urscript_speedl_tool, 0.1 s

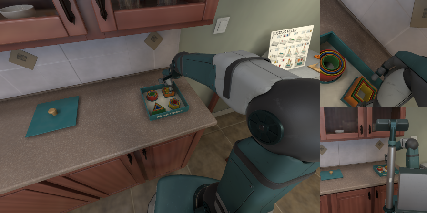R 41 457 524, 5 100 2, -32 0 95, 34, tips 15 12 125, 15 80 125, 6 43 73. Base. Head 6 50. Camera 1426, 0 76 65, 100 0 0

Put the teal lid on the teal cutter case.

speedl(in_tool([0.150, -0.048, -0.044, -0.02, 0.00, -0.27]), a=5)
rq_move(178)
set_thumb([0.000, 0.016, 0.000])
set_index([0.000, 0.000, 0.000])
set_middle([0.000, 0.000, 0.000])
set_base([0.000, 0.000, 0.00])
set_head([0.00, 0.00])
